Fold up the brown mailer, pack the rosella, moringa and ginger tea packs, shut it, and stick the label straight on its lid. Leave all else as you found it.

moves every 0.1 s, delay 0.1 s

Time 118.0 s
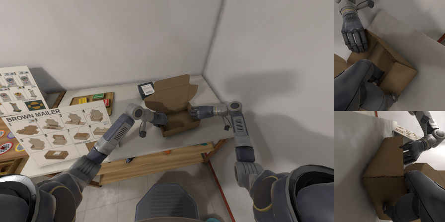C551 R545647359462569562409484462004t515539623i521557624m504559624r488561622l473563609e580626267 L491651340498597524401501488003t516466624i521447626m504449625r488452620l473450608e419624271

Rr500494498l501495499
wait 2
Lt497460478i497531482r501504498
R499502499
R499508499
R498511498
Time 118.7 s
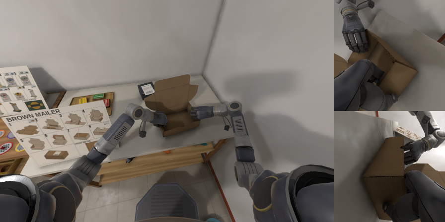C551 R545648359462569562409484462003t515540623i520557624m505559624r488561621l473562609e580626267 L491651340498597524401501488003t516466624i521447626m504448625r488452620l473450608e419623271

R498510498
R498513499
R498517499
R498518499i501482492m500490496r501495498l501497500
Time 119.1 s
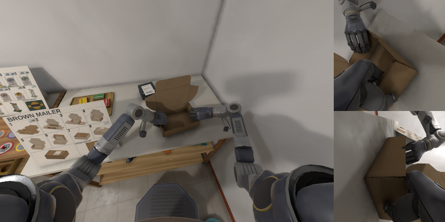C550 R545650360461567563409484462003t514540622i519557624m505559624r487560621l472563609e579627267 L491651340498597524401501488003t516465624i521447626m504448625r488452620l473450608e419624272

hold
hold
hold
R498514499t506527487i495486494m500492497r500496499
R498512499t502510496i498496498m500497499r500499500l500499500e502499500
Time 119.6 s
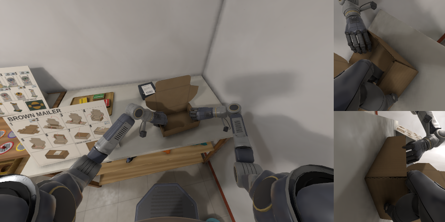C550 R545650360462567563409483462003t513541622i526557624m505559624r488561621l471564610e579627267 L491651341498597524401501488003t516465624i521447626m504448625r488452620l473450608e419624273

Rt500499500i501501500m500501500r500501500l500501500
Rt501498500i502502500m500502500r500502500l500502500
Rt501497500i501503500m500503500r500503500l500503500
Rt502497500i501504500m500504500r500504500l500505500
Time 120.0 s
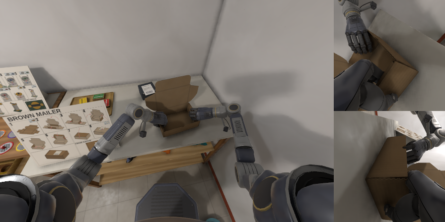C550 R545651360462569562409483463007t511538622i526559624m504561625r487563622l471565610e580626267 L491651340498597524401501488003t516465624i521447626m504448625r488452620l473450608e419624272

Rt503485501i499513501m500512500r500511500l501510500
Rt503483501i498511501m500510500r500509500l501509499
Rt502488502m500507501
R499505500501499500500i497503500l501502499
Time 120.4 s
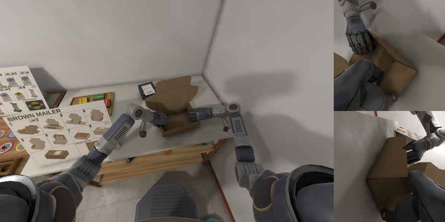C550 R545651359462570560409483463025t514528623i526568625m504569625r487571622l471573610e580626267 L491651340498597524401501488003t516465624i521447626m504448625r488452620l473450608e419624272

R497494500496498497500l501500500
R495482500490498494500i498501500
R496474500487499491500 Lt496460478m501504498
R498474499486500489500
